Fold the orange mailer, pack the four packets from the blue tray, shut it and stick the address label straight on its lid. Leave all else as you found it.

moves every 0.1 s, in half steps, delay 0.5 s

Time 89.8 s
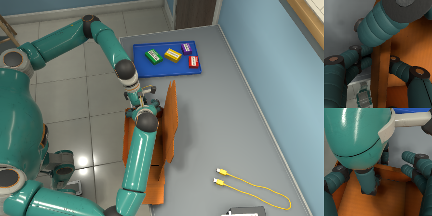C557 R491733399489569572596489525073t500454646i512544647m488545647e476715290 L492747401526594478502477403006t500507643i512485648m488484647e437697476

R500476500 L498498502500494500500t500493497i500507498m500506499
R500490500 L496498504500490502500t500493497m500505499
R500498500 L496500504498490502500t500494497i500506498
L496500504498490500500
L496500504
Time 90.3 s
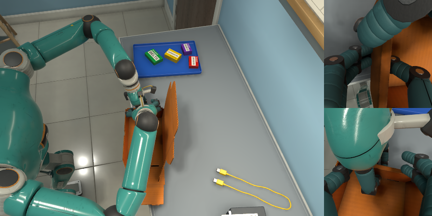C557 R491730399489570571596490525072t500455646i512544647m488544647e477714291 L492747401526594478502477403006t500508643i512485648m488484647e437697476

hold
hold
hold
hold
R504506502500504500500
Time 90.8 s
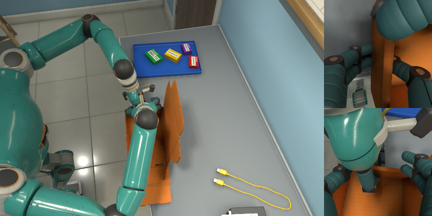C557 R491729399489570571596490525072t500455646i512544647m488544647e477713291 L491746402527594480510477403007t500509644i512485648m488484647e436696477

R506512506500506500500
R504514504
R502516502
R500516500
R500520498
R500526498t500499500
R502532498
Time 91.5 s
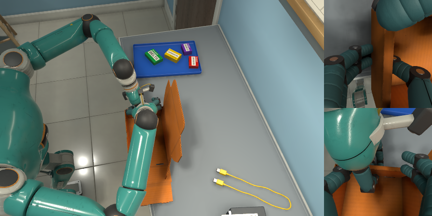C557 R492731400491569571597490522072t500455646i512544647m488544647e477714291 L490746402527594480510477403007t500509644i512485648m488484647e436696477

R502532498
Rt500498501
Rt500497501
hold
hold
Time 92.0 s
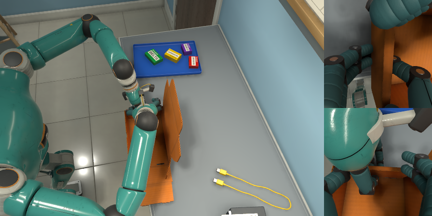C557 R492732400490568572597491522071t500456645i512544647m488545647e476715291 L490747402527594480510477403007t500509644i512485648m488484648e436696477

Rt500496501 L502498502496502502500t500497498i500503499m500502499
L504498504494504504500t500499500i500501500m500501500
Rm500498500 L504498506492504504500t500501500i500498500m500498500
Rt500495501 L504498508492504504500t500502500i500497500m500497500
L504498506t500503500i500496500m500495500
Lt500508500i500492500m500493500
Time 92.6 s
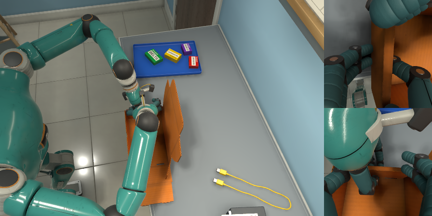C557 R492732400490568573597491522071t500456645i512544647m488545647e476716291 L490747402527594480510477403007t500509644i512485648m488484648e436696477

Rt500495501 Lt500510500i500495499m500496499
Rt500495501m500498500 Lt500510500
Lt500507500i500500499m500500499
Rt500494501 Lt500504500
hold
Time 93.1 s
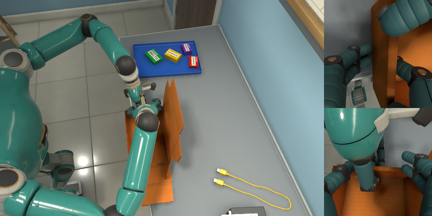C557 R492732400490568573597492522071t500456645i512544647m488545647e476716291 L491746403524593474507471404016t500514645i512482648m488481648e434697479

hold
Lt500498500
R500526498t500489501i500504500m500503500 Lt500501500i500505500m500504500
R498504494498500496500t500479500i500513500m500513500 L500502498506498498500i500506500m500505500
R497482482500502498500t500466497i500521500m500525499 L498502498512498495500t500501500i500506500
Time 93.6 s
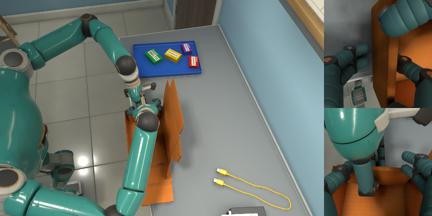C557 R492732400490568573597492522072t500456646i512544647m488544647e476716291 L491746403524594474507471404032t500527645i512478647m488478647e434697479

R493464450506506494500t500463492i500525500m500534497 Li500506500m500505500
R488464417510508491500t500474491i500525495m500530493 L500500498i500506500m500505500
R489474401510508491500t500484492i500527489m500525489e457488392 Li500501499m500505500
R491482399510506495500t500488491i500523487m500518489e447488391 Lm500505500
R495490398512502499500e437498397 Li500503499m500501500
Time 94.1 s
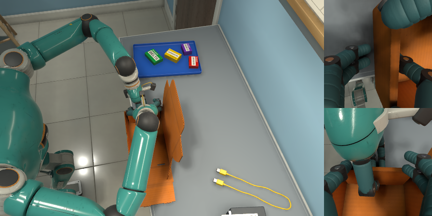C557 R492730399490568573597492521101t500437646i512555647m488555647e476715289 L491746403526594478507475403029t500529646i512483647m488482647e435697478

R497498398512498503500e433500407 Lt500495499i500506499m500503499
R501502398512498505500t500498498m500502498 Lt500491498i500508498m500505498
R503504398514498507500 L500500500502498500500t500490497i500508497m500506497
R507506396516496507500 L500500498510496501500
R513510397516496509500 L498500496516496503500t500492498i500507498m500505498
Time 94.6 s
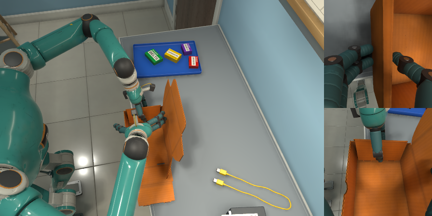C557 R489723373499561579598484513126t500407634i512591636m488592635e464713262 L491746403526594479507476403027t500529646i512485647m488486647e436696477

R515512397516498509500 L500500496520496503500
R517514403516498509500 L502500498518496503500
R523524431516498509500 L500500498512496503500i500507498
R530536459516498509500
R533544474513498511500e507544516 Li500509497m500506499
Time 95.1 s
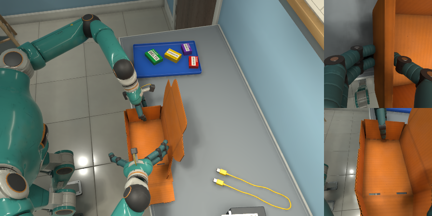C557 R490724345494549587598488514126t500405632i512594634m488594633e444713242 L491746402526596486510483402019t500525645i512489646m488489646e438695475

R531546482513498511500e511538519
R524546493512498509500e511538521
R518544503508500506500e511538521
R516544509506500506500e509534520
R513542513506500506500
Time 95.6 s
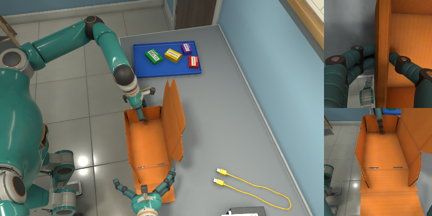C557 R496731328489535593599494514126t500405632i512594634m488594634e437723240 L491746402525597495512492401018t500524645i512489647m488489646e441693470

R510526508
hold
hold
hold
R494502538500498500500t500509507i500492506m500491506
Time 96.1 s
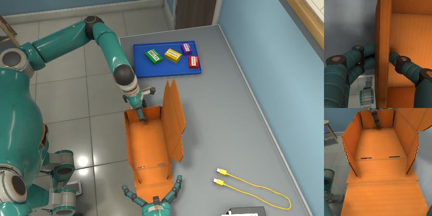C557 R501743329486526595599500514126t500405632i512594634m488594634e440733246 L491746402525597495512492401018t500524645i512490647m488490646e441693470

R488504578t500513509i500488508m500488508
R487504593500496500500t500513509m500488508
R488502585t500512508i500488508m500488508
R493500552t500499499i500488506m500489506
R495500518t500496497i500499500m500489504
Rt500514506i500489505m500493503 Li500510495m500507497
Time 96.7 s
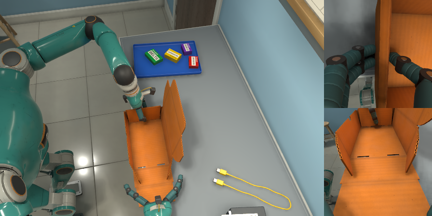C557 R501744335485526595599500515126t500408635i512591636m488591636e442735249 L491746402525597495512492401018t500524645i512490647m488490646e441693470

R498502502500498500500t500532511i500482506m500487504
R500502500t500545512i500472509m500478506
R500504500t500542511i500471509m500476507 L500500496
R500506500t500539509i500470509m500473507 Lt500497499
R502508500t500540508i500472508m500468508 Lt500498500
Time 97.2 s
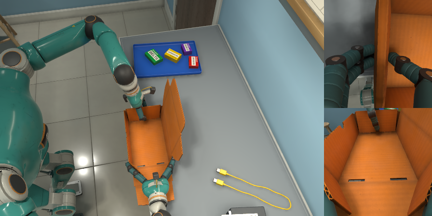C557 R499745349485526595599500516126t500413638i512583642m488577644e446738253 L491746403525597495512492401018t500523644i512489647m488488647e441693471

R502508500
Rt500541508m500469508
hold
Rt500539508i500476507m500472507
Rt500538508i500478507m500474507 L498498494500502500500i500507497m500505498
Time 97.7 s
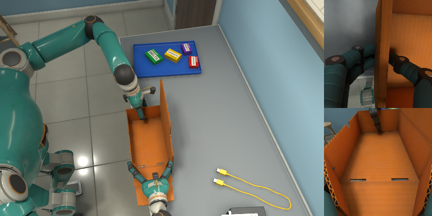C557 R499745348483526595598500518126t500424644i512575644m488575645e446738254 L491746403525597496513492401014t500521644i512490646m488489646e441693471

Rt500537508 L498490494510500502500t500499500i500502499m500502499
L496482496522498503500t500501500i500499500m500499500
Rt500539508m500473507 L496478496528498503500t500502500i500498500m500498500
Rt500540508i500477507m500472507 L498478500530498505500t500504500i500497500m500497500
R500508500 L498480502530496505500t500504500i500496500m500496500
L498482502530498505500t500512500i500483500m500483500e520470453
Rt500542507i500475506m500470507 L500484500528506505500t500513500i500482500m500482500e514462453
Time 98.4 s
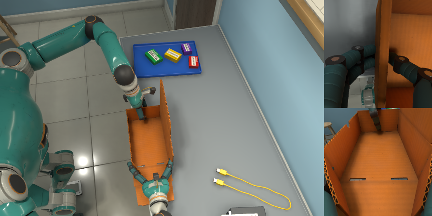C557 R499745348483526595598500518126t500423644i512575645m488575646e446738254 L491745403524597501513498401015t500521645i512489646m488489646e443691467

Rt500543507 L502486498526514505500e510458454
Rt500542507m500469507 L502488496526516507500t500504500m500492500e506454454
Rt500541507i500476507m500470507 L502490496528518507500t500498500i500497500e504458454
L504488496526518505500e502460456
L502490498526518507500e500462456
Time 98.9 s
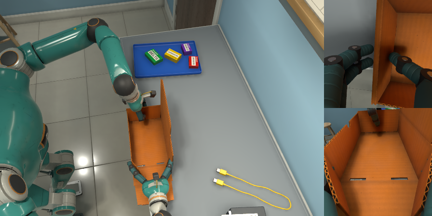C557 R499745348483526595598500517126t500423644i512575645m488575646e446738254 L490740404519594528514526404034t500530645i512479647m488479646e448683454

Rt500542507i500474507m500468507 L502488498526518507500e498462452
L502490496526518505500e496466456
L504494496518524505500e495476476
L506498498508532504500
L506500498504536504500
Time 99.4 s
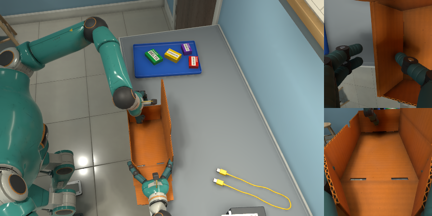C557 R499745348483526595598500517126t500424645i512576645m488575645e446738254 L490736404520587546498547412050t500535645i512469646m488468646e450674444

L506500496504538504500
L506500498506538504500
L506500498506536504500
L506500498504536504500
L506500498504536504500
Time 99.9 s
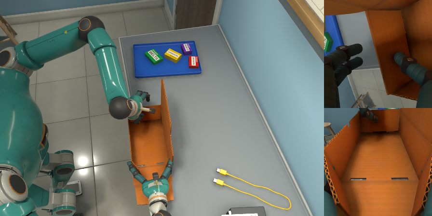C557 R499745348483526595598500517126t500424645i512576645m488575645e446738254 L491734403527579556477561424049t500534645i512468646m488468646e449666436

Ri500475507 L506500496506534508500t500499500
L506500494509532514500t500499501
L504502494511532517500e502508508
L504502494511530519500t500499501
L506504494509530518500
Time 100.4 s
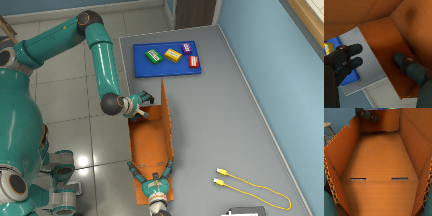C557 R499745348483526595598500517126t500424645i512576645m488575645e446738254 L493734402543578546448563442049t500534645i512468646m488468646e446664443

L506502494509530518500
L504502496511530517500
L504502496511530517500
L504502498505518510500
L502502500502506504500
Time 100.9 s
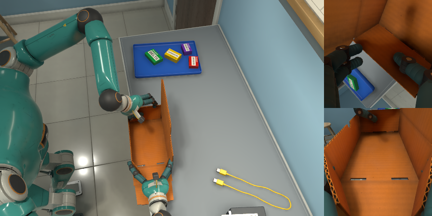C557 R499745348483526595599500517126t500424645i512576645m488575645e446738254 L495734400544581539425557467048t500533646i512468646m488468646e446665445

hold
Ri500476507m500467508 Lt500500499
hold
L500500506
L500500508
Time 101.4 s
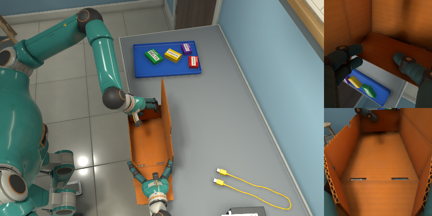C557 R499745349483526595599500517126t500424645i512576645m488575645e446738254 L496734399542584535413548489048t500533646i512468646m488468646e446665445

L499502510
L499502510
L500502508
hold
hold
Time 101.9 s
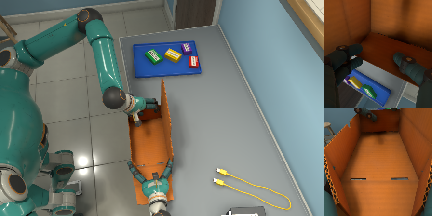C557 R499745349483526595599500517126t500424645i512576645m488576645e446738254 L495734399542584535413548490047t500533645i512468646m488468646e446665446

L500504506502500492500t500501501
L500506506503498484500
Rt500542507i500477507m500465508 L502508506501496480500
L502510506501496480500
L502512506503498480500
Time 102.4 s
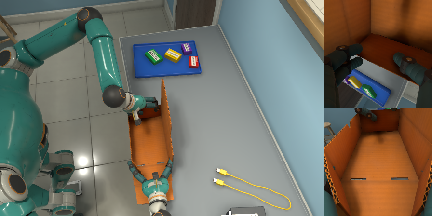C557 R499745349483526595599500517126t500424645i512576645m488576645e446738254 L495735400542584535413548489048t500533645i512468646m488468646e446665447

L500514506503498482500
L498512504503500488500
hold
hold
hold
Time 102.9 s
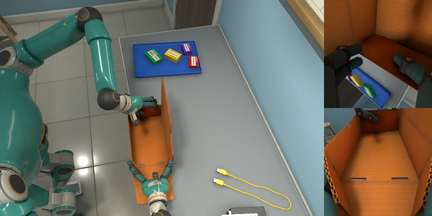C557 R499745349484526595599500517126t500424645i512576645m488576645e446738254 L496735401553577536421561487048t500533646i512468646m488468646e446666447

L500508502501502512500t500502500
L500512502501506526500
L498514502500508530500t500503500
L496514502500506530500t500503500
Rt500543507i500478507 L498516502499504522500m500503501
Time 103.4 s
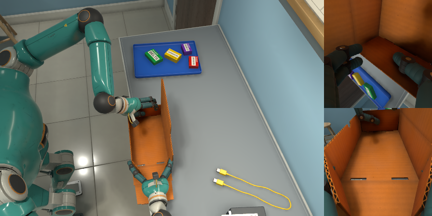C557 R499745349483526595598500517126t500424645i512576645m488576645e446738254 L496736401558573537426566487047t500532646i512468646m488468646e446666446

Lm500505501
Lt500503500m500507501
Lt500501500m500502501
Lt500496499i500503500m500504501
Lt500491498i500507499m500507500
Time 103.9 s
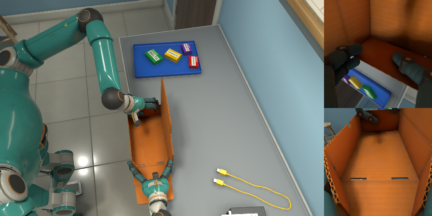C557 R499745349483526595598500517126t500424645i512576645m488576645e446738254 L495737401543583535413549491050t500532645i512468646m488463646e446667447

Lt500485496i500511498m500512499e500500498
L502516506502504506500t500476492i500518495m500521497
Rm500463508 L506516506504508506500t500471487i500523492m500530493
L506516506506510508500t500479491i500518494m500530494
L504518506504510508500t500495499i500506499m500526496
L500518504504508508500t500525511i500481507m500506503
L500520504503508510500t500526511m500506503
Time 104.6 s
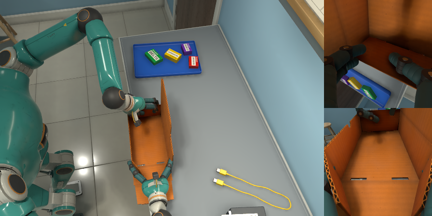C557 R499745349483526595598500518126t500424645i512577645m488576645e446738254 L495737401543583536413549492031t500519642i512479644m488462645e446666447

Lt500527509
Lt500524506m500507501
R502502502500500500500 L502502502500500500500t500520504i500497500m500507501
Lt500519503
R502502498i500479507 Lt500513502
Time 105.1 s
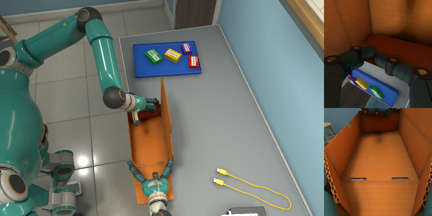C557 R499745349483526595598500518126t500424645i512577645m488576645e446738254 L497736401545582536412547502020t500512641i512481645m488470646e446665446

Lt500507501m500500499
Lt500504500
Lt500501500m500499499
Lt500499500m500499500
R502504490 L500510508500500504500t500498500m500499500
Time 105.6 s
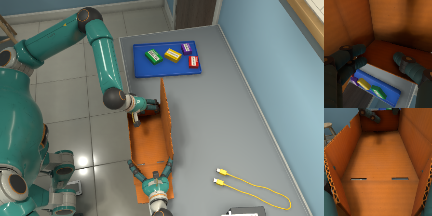C557 R499745350482526595598500518126t500424645i512577645m488576645e447738254 L497736401545582536412548503044t500535646i512473646m488475647e446665446

R503508484500504500500 L497520514500500508500t500497500m500499500
R503510484 L497522516t500496500
R505510484498504500500 Lt500496500
Rt500540507i500467508m500467508 Lt500497500
Lt500497499m500504501
Lt500496499m500505501
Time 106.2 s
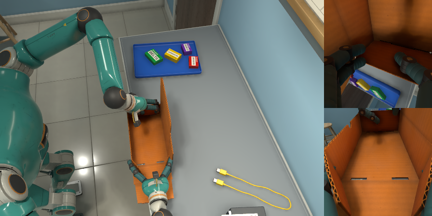C557 R498745349483525595598500518126t500425645i512577645m488576645e446739254 L497736401544583535411546502044t500533646i512473646m488472646e446666447

L503508514498494500500m500506501
L501492510494486492500m500507502
L501488510493482490500t500496499m500508501
L501492512492484492500m500508500
L501502510496490498500t500497500
L501512510498494504500
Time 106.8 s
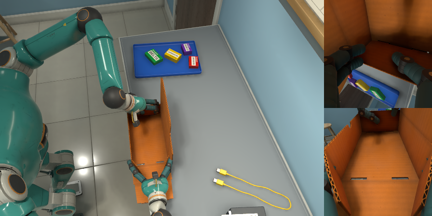C557 R498745349483525595598500518126t500424645i512576645m488576645e446739254 L496737401544583535411546502042t500530646i512473646m488469646e446666447

L501518510500498508500
L503524512501498510500
L503532514501498510500
L503538514499500512500
L503538516499500512500
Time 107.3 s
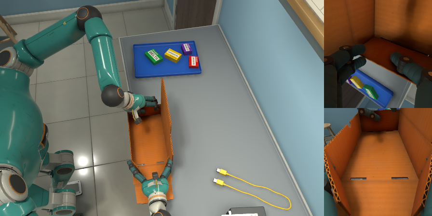C557 R499745349484525595599500517126t500424645i512576645m488576646e446739254 L496735402546582535415552489038t500528646i512473646m488474648e445665448

hold
L505538514m500508501
Lt500500499m500509501
hold
Lt500501500m500510502
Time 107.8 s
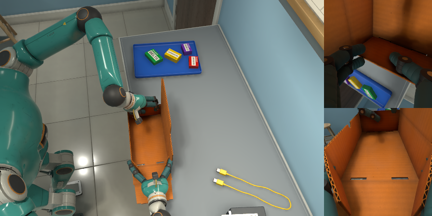C557 R498745349484525595599500517126t500424645i512576645m488576646e446739254 L496736402543583534414549489037t500526645i512473646m488471646e445666448

hold
Rt500534507i500473507m500472507 L503530514500500508500m500510502
Rt500530507i500476507m500475507 L501520512500500504500
Rt500527506i500478506m500478506 L501510510502500500500t500501501m500510502
Rt500526507i500480506m500479506 L502500508502498498500m500510501
Rt500524507i500481506m500481506 L502498506502498498500
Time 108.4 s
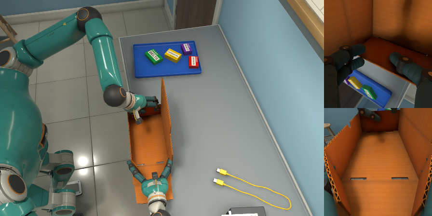C557 R498745349484525595599500517126t500424645i512576645m488576646e446739254 L496736402544583535414550489038t500527645i512473646m488471645e446666448

Rt500524507i500482506
Ri500483505m500483505
Rt500523506i500484505 Lt500498499m500504498
Lt500497499
Rm500484505 Lm500503498
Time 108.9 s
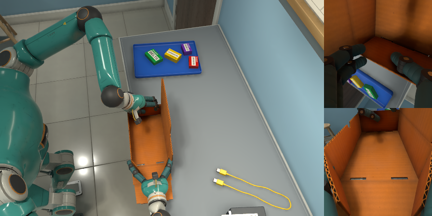C557 R499745349484525595599500516126t500423644i512576645m488576646e446739254 L496735402547581535416554490038t500530646i512473646m488476648e445665448

R500500500500500500500 Lt500496499m500502498
Lt500496499m500501498
Lt500496499m500500499
Lt500496499m500499499
Lm500499500
R500500500 Lm500498500
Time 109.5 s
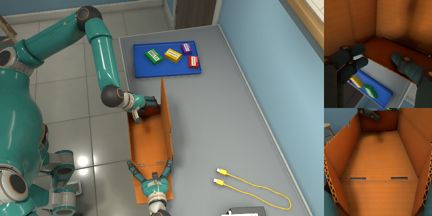C557 R499745349484525595599500516126t500423644i512576645m488576646e446739254 L496735402547581535416553489038t500530646i512473646m488477647e445665448

hold
Lm500498500
Lm500498501
R500500500500500500500
Lt500499500
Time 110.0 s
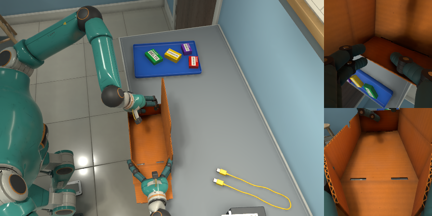C557 R499745350484525595599500516126t500423644i512576645m488576645e446739254 L496735402546581536416553490036t500527645i512473646m488476646e445665448

hold
hold
Lt500500501
Rt500511504i500492503m500492503 Lt500501501
Rt500499500i500500501m500500501 L500500500
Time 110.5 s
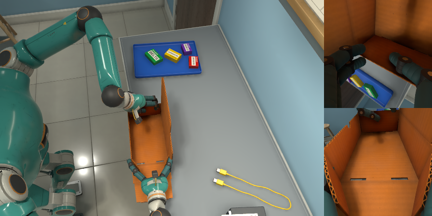C557 R499745350485525596599500516126t500423644i512576645m488576645e446739254 L496735402546581536416553490036t500526645i512473646m488473647e445665448

Ri500501500m500501500 L500500498
Ri500499500m500499500 Lt500501500
Rt500502501 Lt500502500
Rm500498501
Ri500498501
Rt500505502i500499500 Lt500502500
Rt500509504i500496502m500496501
Rt500513505i500492503m500492502
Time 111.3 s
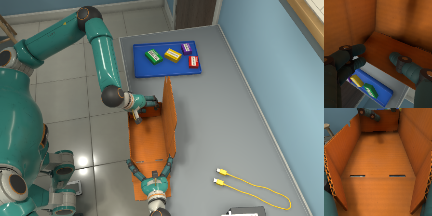C557 R499745350484525595599500516126t500420643i512578644m488576646e446739254 L496735402546581536416553490036t500527646i512473646m488473647e445665448

hold
Ri500491504
Rt500506502i500495502m500496502
Rt500503501i500498501m500498501
Rt500502501i500499501m500499501
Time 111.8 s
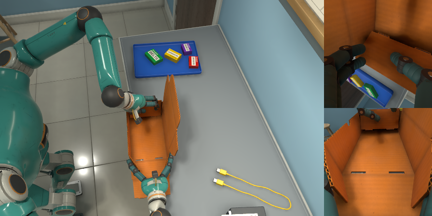C557 R499745350484525595599500516126t500424645i512578644m488574646e446739254 L496735402546581536416553490038t500528645i512473646m488473647e445665448

Rt500501500i500501500m500499500 L500500502496496498500
Rt500501500m500499500 L502500506486486491500
Rm500499500 L503500510479478485500
Rt500501501i500499500m500500501 L503500512479474483500
Rm500501500 L501500512481472483500
